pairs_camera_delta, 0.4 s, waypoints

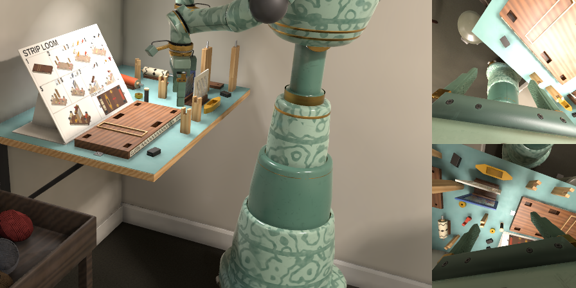R -113 -323 2014, -7 91 40, 15 41 -90, 110. L -107 -140 1683, -7 91 40, -15 -41 90, 110. Base. Camera 741, 7 -91 -40

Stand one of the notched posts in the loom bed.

R: position x=-1 y=+9 z=+4 | L: position x=+0 y=+10 z=+4 rotation rx=-0.1 ry=+0.0 rz=+0.1 | base forward=+0 left=+0 turn_left=+0.0
